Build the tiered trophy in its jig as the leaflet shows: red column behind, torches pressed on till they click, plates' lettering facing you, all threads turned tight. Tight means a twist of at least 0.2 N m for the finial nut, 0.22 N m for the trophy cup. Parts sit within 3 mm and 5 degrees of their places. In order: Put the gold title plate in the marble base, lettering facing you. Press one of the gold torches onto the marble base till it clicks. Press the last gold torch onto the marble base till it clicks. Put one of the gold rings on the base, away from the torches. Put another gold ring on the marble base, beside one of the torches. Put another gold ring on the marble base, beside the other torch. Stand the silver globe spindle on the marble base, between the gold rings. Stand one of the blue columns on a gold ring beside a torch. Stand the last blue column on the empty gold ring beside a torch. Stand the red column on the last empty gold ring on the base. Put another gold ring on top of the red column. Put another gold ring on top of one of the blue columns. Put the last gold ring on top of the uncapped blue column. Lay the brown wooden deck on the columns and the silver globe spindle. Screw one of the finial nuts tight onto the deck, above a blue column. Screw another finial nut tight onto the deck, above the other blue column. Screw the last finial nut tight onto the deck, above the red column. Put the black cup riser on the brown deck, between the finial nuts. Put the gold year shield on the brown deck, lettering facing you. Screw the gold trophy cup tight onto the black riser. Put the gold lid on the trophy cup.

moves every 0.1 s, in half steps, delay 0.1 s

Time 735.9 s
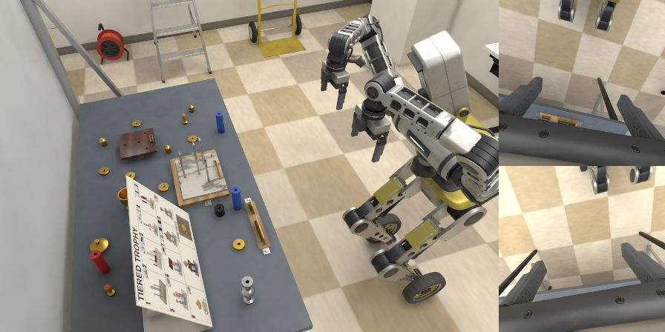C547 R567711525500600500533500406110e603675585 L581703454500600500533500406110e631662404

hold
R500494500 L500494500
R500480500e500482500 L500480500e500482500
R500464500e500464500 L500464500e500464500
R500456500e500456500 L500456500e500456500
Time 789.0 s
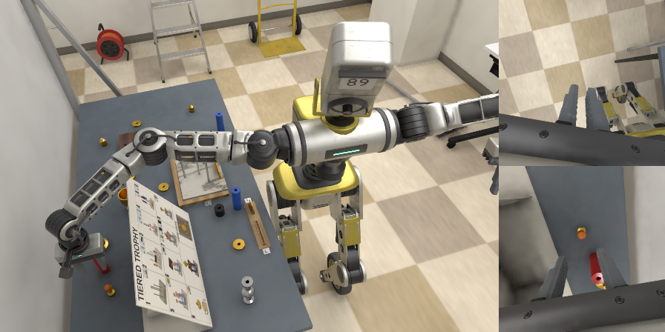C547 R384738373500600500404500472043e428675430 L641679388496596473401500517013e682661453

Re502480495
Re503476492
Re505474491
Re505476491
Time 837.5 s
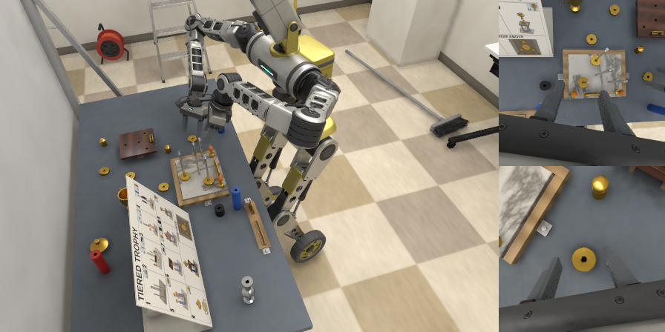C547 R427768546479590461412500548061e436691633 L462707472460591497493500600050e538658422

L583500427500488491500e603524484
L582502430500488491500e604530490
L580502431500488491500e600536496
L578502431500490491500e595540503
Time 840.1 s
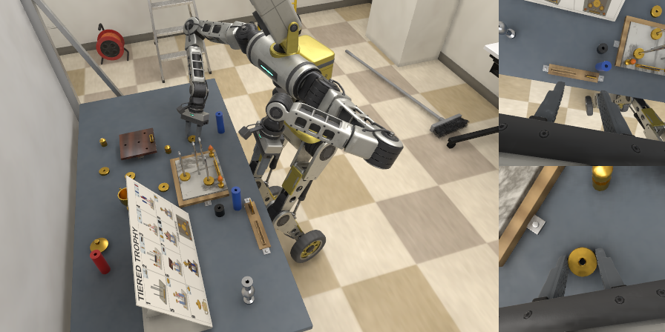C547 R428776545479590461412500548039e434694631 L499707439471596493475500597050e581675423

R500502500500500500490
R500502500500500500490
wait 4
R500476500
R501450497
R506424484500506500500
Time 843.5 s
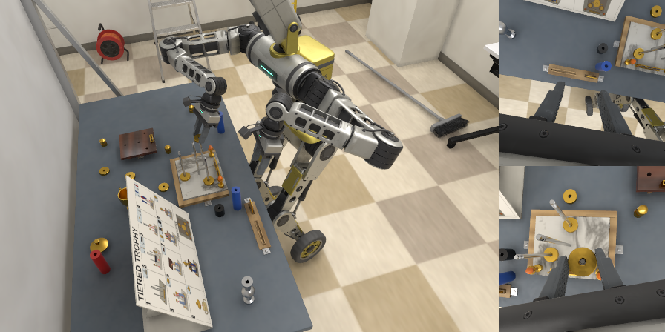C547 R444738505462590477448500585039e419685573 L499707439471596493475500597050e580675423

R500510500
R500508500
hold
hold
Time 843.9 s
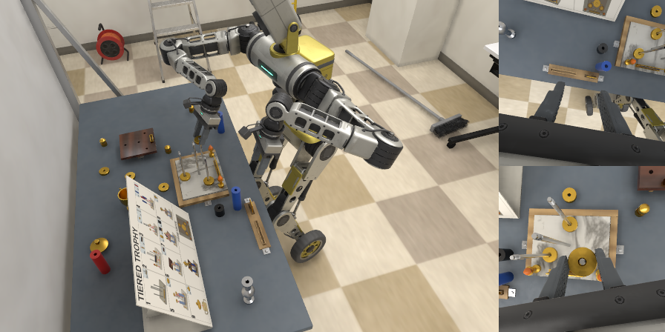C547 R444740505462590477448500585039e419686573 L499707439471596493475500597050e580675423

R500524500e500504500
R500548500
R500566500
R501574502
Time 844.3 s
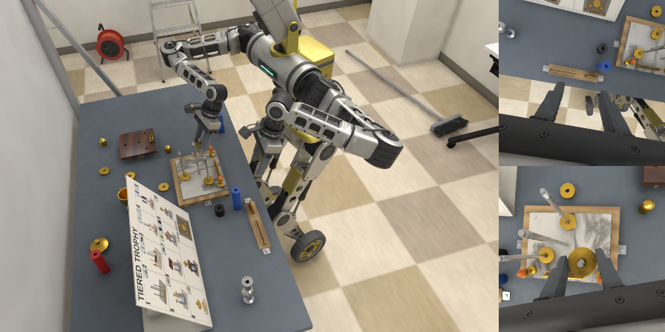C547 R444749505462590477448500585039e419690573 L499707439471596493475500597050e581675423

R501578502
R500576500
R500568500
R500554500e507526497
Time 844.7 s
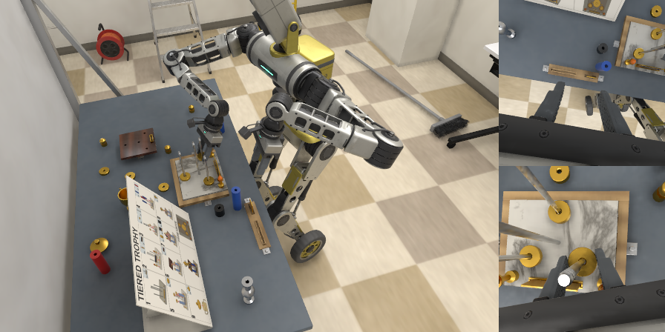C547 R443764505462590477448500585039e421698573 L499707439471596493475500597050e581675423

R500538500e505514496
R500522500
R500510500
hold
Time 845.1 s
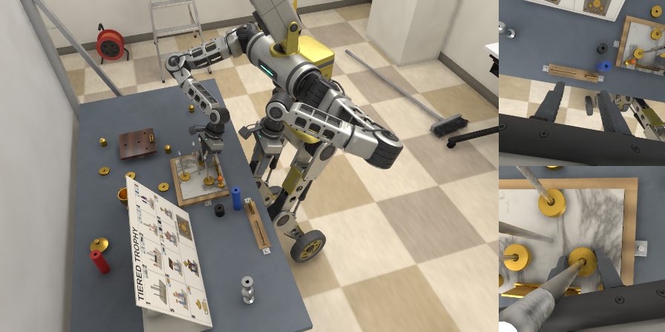C547 R444771505462590477448500585039e422702573 L499707439471596493475500597050e581675423

hold
R500500500500500500511
hold
hold
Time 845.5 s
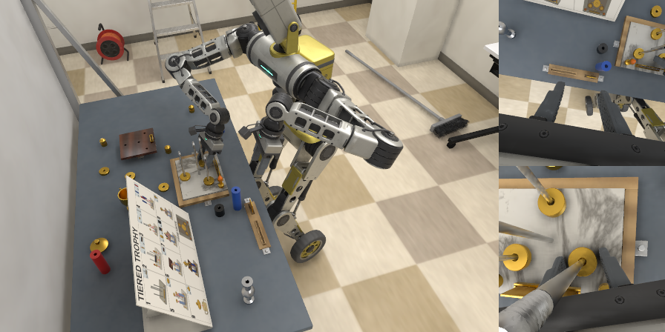C547 R444771505462590477448500585050e422702573 L499707439471596493475500597050e581675423

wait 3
R500476500 L499510479501500497503
R500450500 L494520456502498495500
R500430500 L492530433501498493500
R500420500 L489538417502500490500
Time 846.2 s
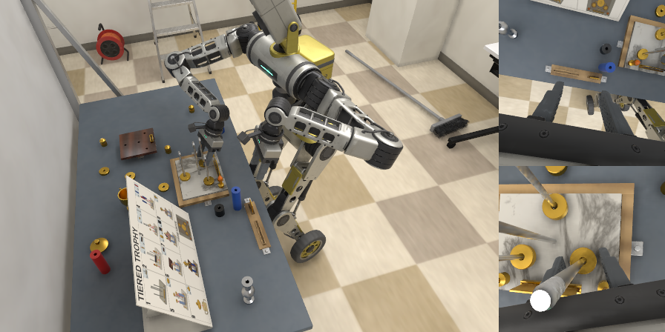C547 R444766505462590477448500585050e421700573 L498709435473596493474500597053e581676423

R500414500e492446497 L489542408502500490500
R500414500e493448499 L490542405502498490500
R500412500e496452500 L490542405501498488500
R499412498e497454499 L488542406501500488500
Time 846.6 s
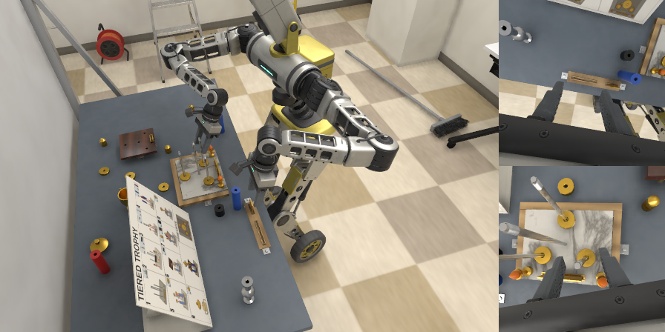C547 R444747505462590477448500585050e419689573 L496718415481598495474500596053e577676422

R499414498e499452498 L488542406502500490500e477494493
R500414500 L488542406502498490500e450490488
R499414503 L487540404501498488500e438494487
R496414506 L487540404501498488500e430496489
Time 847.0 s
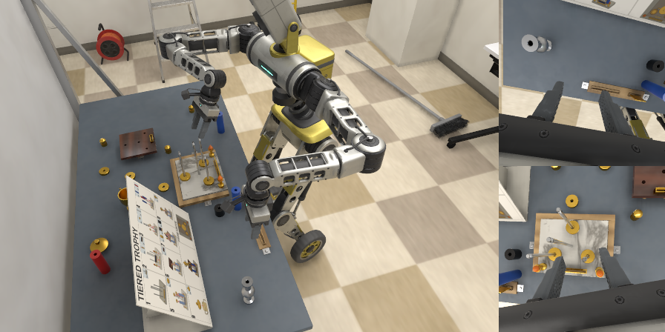C547 R444728505462590477448500585050e419679574 L494727395489599498473499596053e568674419

R491418522502496499500 L488540406502498490500
R483428544503492496500 L488540410502500490500
R473452568504488494500 L489540430501500493500
R466476587504486494500 L491538453500500496500
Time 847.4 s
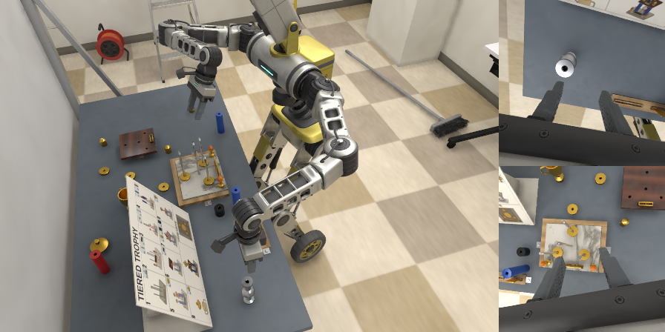C547 R441708512465591476444500583050e419670586 L491738372499600500472499596053e546676417

R462492596505486496500 L495530476
R463498598506484495500 L497520490497500499500
R465502597505484493500 L498510496
R464502595505486493500
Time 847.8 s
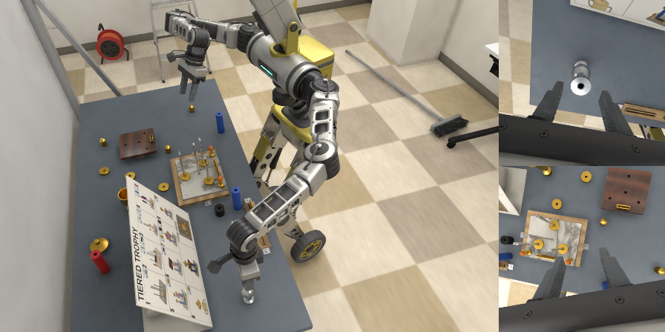C547 R433706533472593475435500576050e424675615 L490743368500600500472500596053e541679418

R465502592506486495500
R466500587506486495500
R472500576507488497500
R477500562505490497500
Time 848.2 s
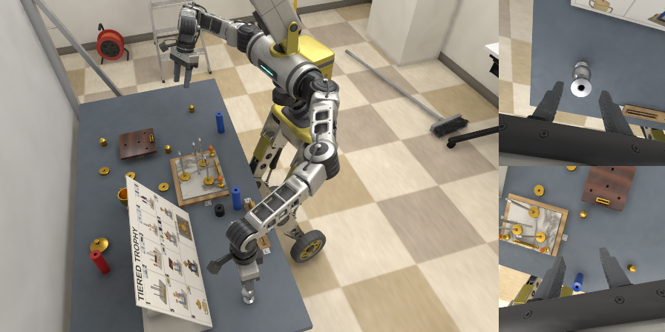C547 R426707551478595476428501569050e434678632 L490744368500600500472500596053e541679418

R483500544504492498500
R490502525502496499500
R496502511
R499500503
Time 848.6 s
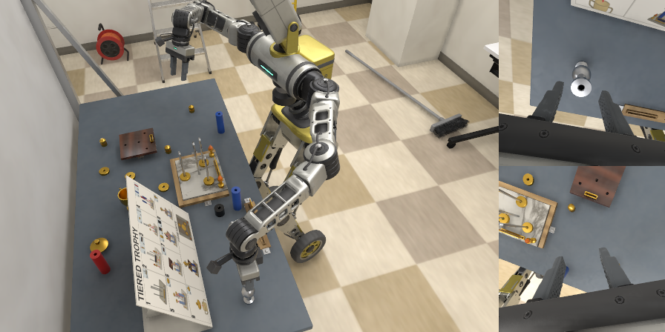C547 R423707561481595477424500565050e442679641 L490744368500600500472500596053e541679418

hold
hold
L502514499
L503526501
L503530501
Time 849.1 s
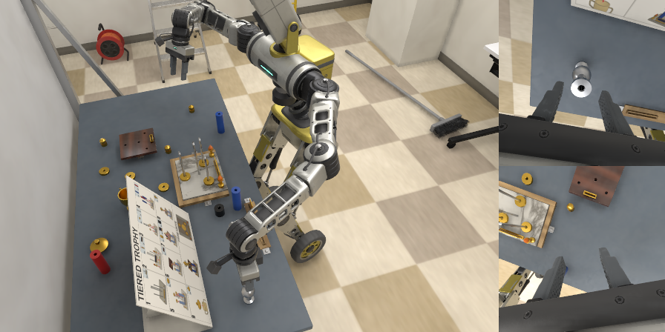C547 R423707561481595477424500565050e442679641 L490745368500600500472500596053e541679418

L500528500
L500522500
L500514500
hold
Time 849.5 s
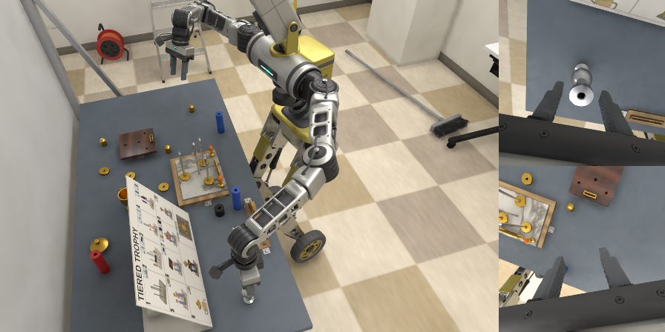C547 R423707561480595478424500565050e442679641 L491751368500600500472500596053e541682418

hold
L499500498501500502460
L499500498501500502460
L500500500500500500460
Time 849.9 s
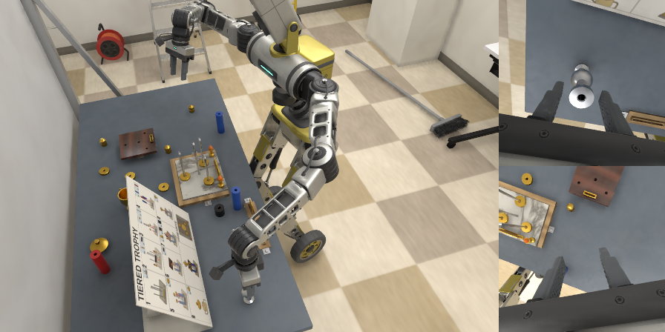C547 R423707561480595477424500565050e442679641 L491751367500600500472500596030e541682418

L498500501500500500490
L500500500500500500490
L500500500500500500490
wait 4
L500476500
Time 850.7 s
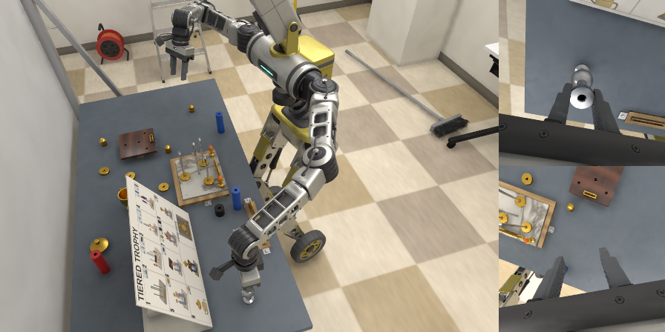C547 R423707561480595478424500565050e442679641 L491751368500600500472500596029e541682418

L498452505
L489444532
L476448560
L469456579
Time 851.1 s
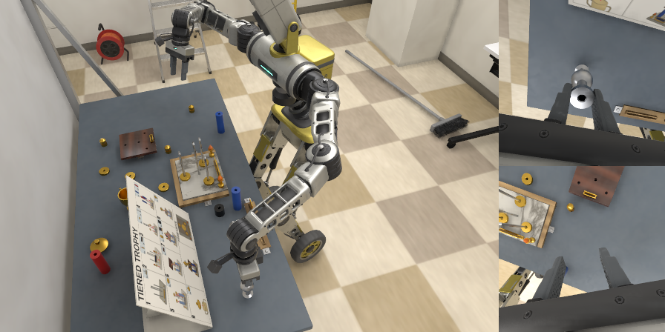C547 R423707561480595478424500565050e442679641 L489743370499600500472500596029e544678417

L465462588
L463466593
L462466592e499478503
L464466591e493476503
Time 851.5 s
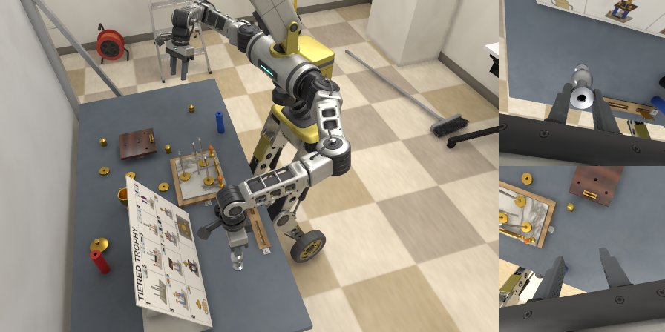C547 R423707561481595478424500565050e442679641 L481734392499600499472500596029e548673417

L464466591
L463466593
L463464593
L462464592
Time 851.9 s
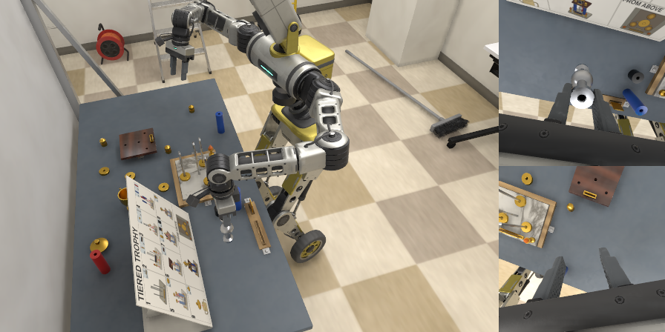C547 R423707561481595478424500565050e442679641 L473726412500600500472500596029e544668418

L464466591
L464466591e460472513
L462466592e452470516
L462466592e450472520
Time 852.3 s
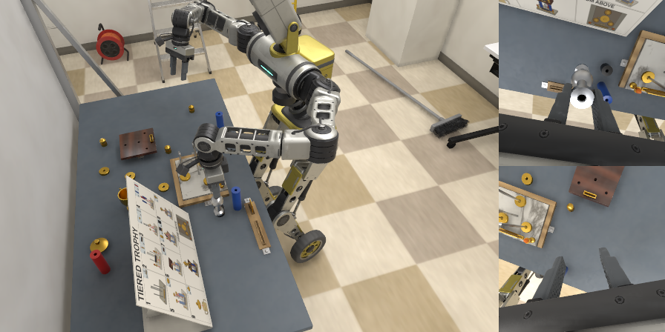C547 R423707561480595478424500565050e442679641 L465718432500600500472500596029e535663421

L464466591
L464466591
L464464591
L464464591
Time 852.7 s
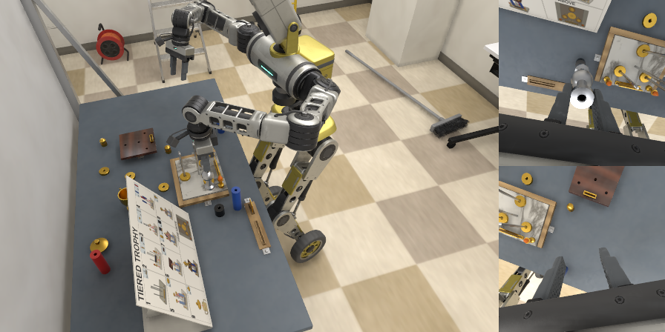C547 R423707561480595478424500565050e442679641 L458712449500600500472500596029e526659425

L464466591
L462466592
L462466592e444470554
L464466591e448470558
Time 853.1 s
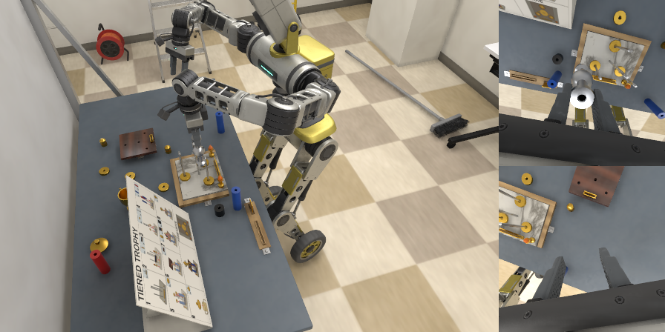C547 R423707561480595478424500565050e442679641 L450704470500600500472500596029e513653434

L466470587
L474486570
L480504550
L488516526
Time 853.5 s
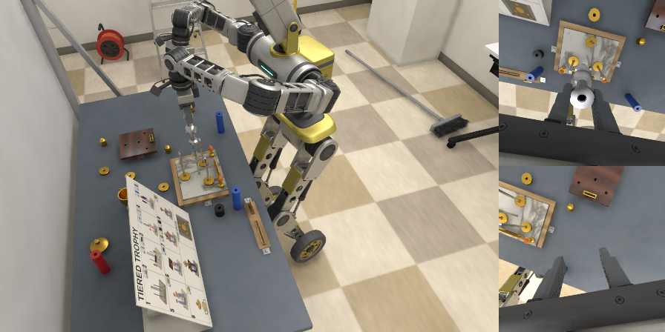C547 R423707561480595478424500565050e442679641 L442699489500600500472500596029e501648448

L497518508
L500512500
hold
hold
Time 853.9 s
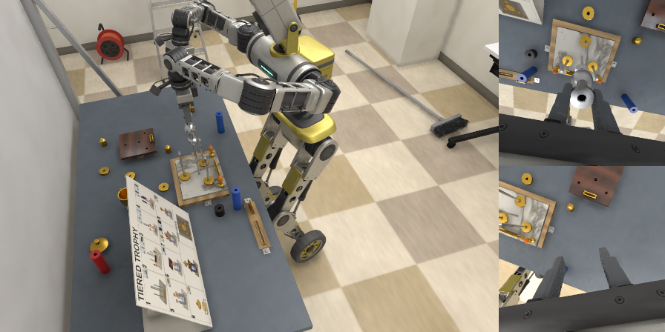C547 R423707561480595478424500565050e442679641 L441701491500600500472500596029e500649449

hold
L500502500
L502506499
L502510499
L500512500
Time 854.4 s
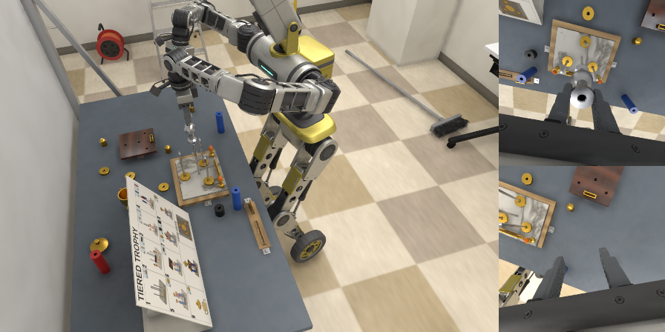C547 R423707561480595477424500565050e442679641 L441702491500600500472500596029e500650448

L501512502
L501512502
L500510500
L500510500
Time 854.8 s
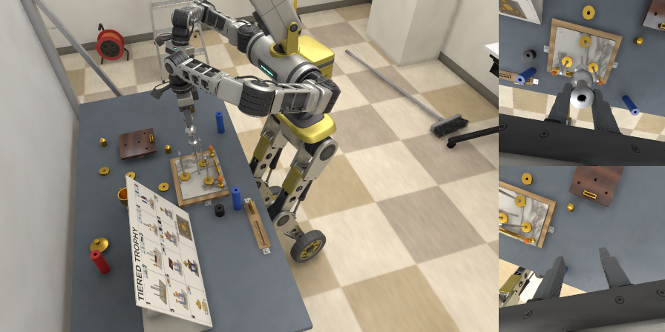C547 R423707561480595478424500565050e442679641 L442705491500600500472500596029e499651448

L500512500
L500508500
hold
L500500500
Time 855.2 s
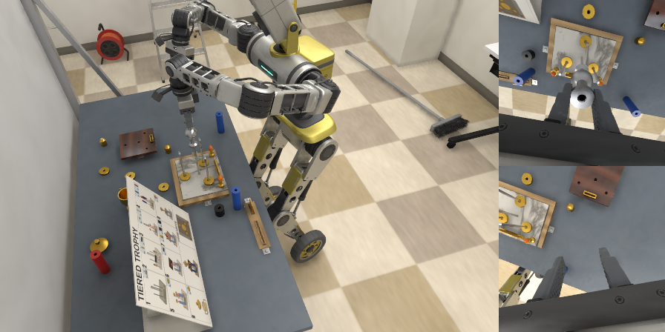C547 R423707561480595478424500565050e442679641 L441707491500600500472500596029e499652448

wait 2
L500514500
L500536500
L500558500
L500572500
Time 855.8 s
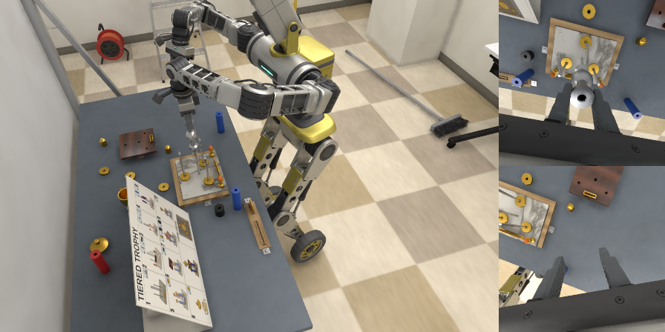C547 R423707561480595477424500565050e442679641 L441711491500600500472500596029e499653447

L500576500
L500578500
L500578500
L500576500
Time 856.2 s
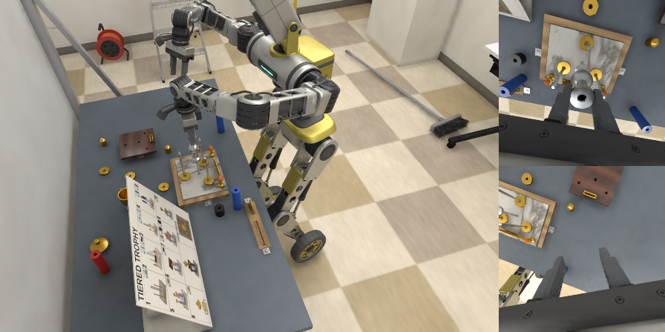C547 R423707561480595478424500565050e442679641 L441727491500600500472500596029e496661446

L500570500
L500560500e492524502
L500544500
L500526500
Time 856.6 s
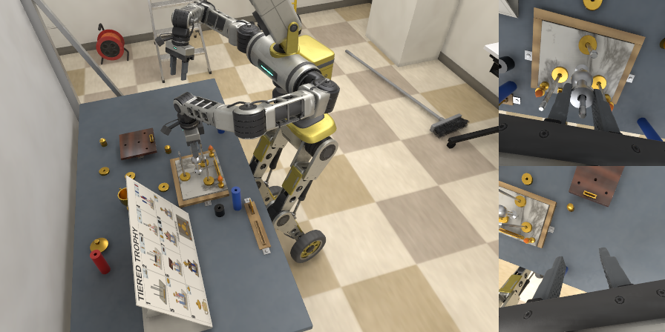C547 R423707561480595478424500565050e442679641 L441743492500600500472500596029e494668446

L500514500
hold
hold
L500500500500500500513
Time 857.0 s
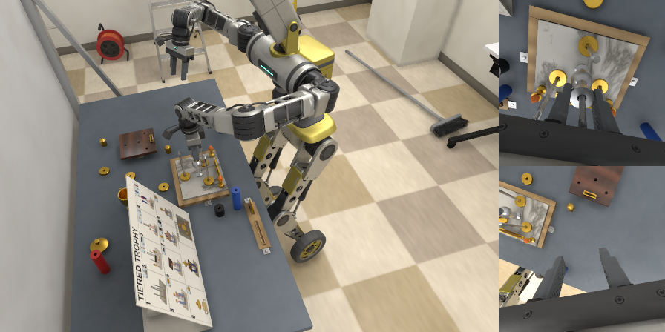C547 R423707561480595478424500565050e442679641 L441746491500600500472500596029e493670446

hold
hold
hold
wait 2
L500478500
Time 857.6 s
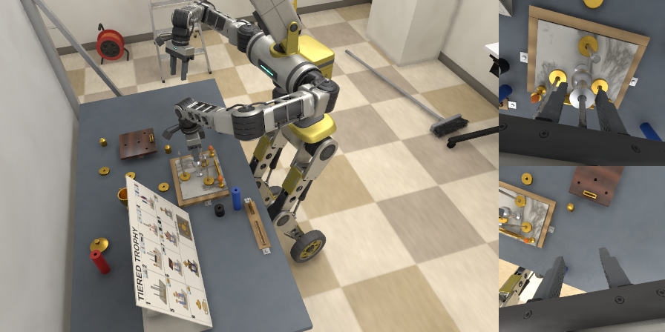C547 R423707561480595478424500565050e442679641 L441746491500600500472500596042e493670446

L504452498
L518436496500504500500
L537432493500510500511
L565454488500516500500
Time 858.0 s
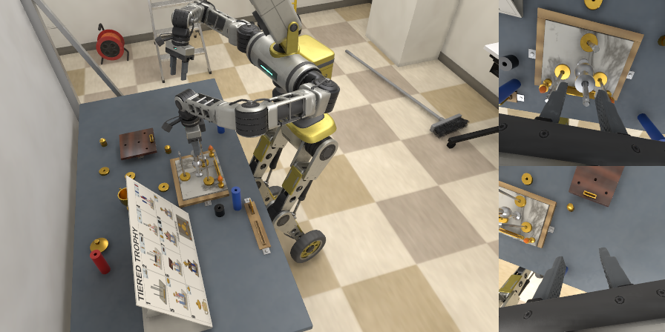C547 R423707561481595477424500565050e442679641 L445734491499600500475500597051e498663443

L589480482500522500500
L598494473501524497500
L592498460499526498500
L565502437499526498500e578500449
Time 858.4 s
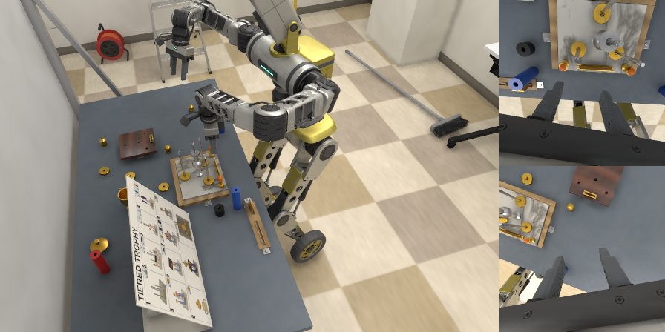C547 R423707561481595477424500565050e442679641 L463731486499600500490500600053e508660435

L535504416502524499500e577508456
L518516405501522497500
L515530406499522498500
L528546420499522498500
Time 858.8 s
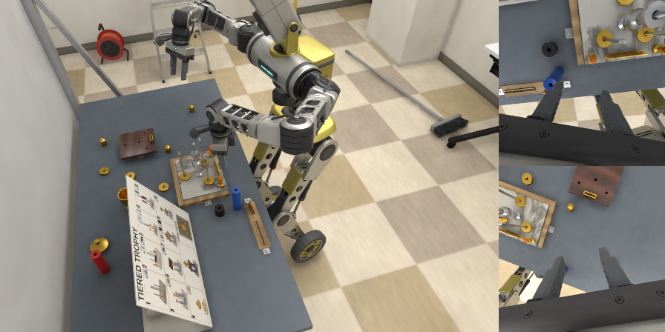C547 R423707561481595477424500565050e442679641 L471734465500600501511499599053e528664423

L542558435498520501500
L539558457498516501500
L527550474500510500500
L512536488500506500500
